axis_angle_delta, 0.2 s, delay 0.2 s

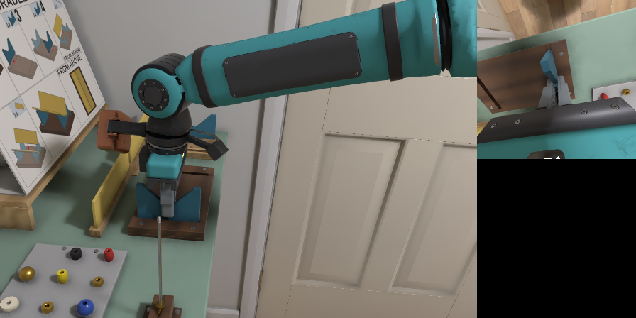R 686 -261 845, 0 0 -100, 11 99 0, 7. Camera 645 333 1283, -11 -87 -49, -99 8 8

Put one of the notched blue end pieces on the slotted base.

position: 0.0 0.0 -0.5; rotation: 0.91 -0.41 -0.04 0.2; gripper: 0.0
